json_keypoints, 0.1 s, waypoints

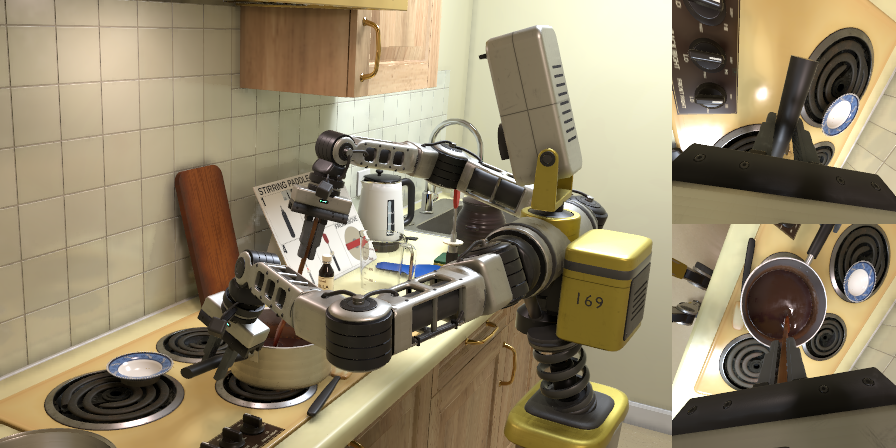R 463 138 238, 13 23 -97, 69 68 25, 9. L 465 402 92, 41 4 -91, 91 2 42, 23. Base. Camera -375 1341 673, 52 -81 -25, -83 -55 4
{"right": {"points": [448.2, 111.0, 353.5, 453.6, 128.5, 234.0, 473.3, 148.0, 241.2]}, "left": {"points": [415.7, 397.4, 201.6, 484.9, 402.6, 101.4, 445.9, 401.9, 83.6]}, "base": [0.0, 0.0, 0.000]}

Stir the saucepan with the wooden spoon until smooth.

{"right": {"points": [433.6, 93.5, 349.9, 442.0, 120.9, 233.0, 455.6, 134.3, 238.8]}, "left": {"points": [414.7, 397.0, 201.4, 482.0, 402.5, 100.5, 448.2, 401.1, 84.7]}, "base": [-0.1, 0.0, 0.000]}
